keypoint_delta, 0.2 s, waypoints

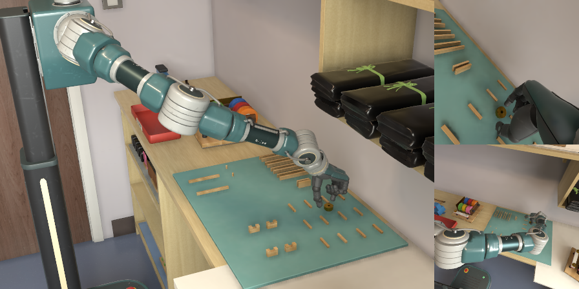R 264 789 1296, 0 100 0, 81 0 58, 20, tips 15 22 124, 15 71 125, 6 43 74, -10 40 66, -21 39 59. Base. Camera 833, -2 43 90, 100 4 0

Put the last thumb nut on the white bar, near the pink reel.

R500499502504501502497501497t500500500i500500500m500500500r500500499l500500500 B500500500
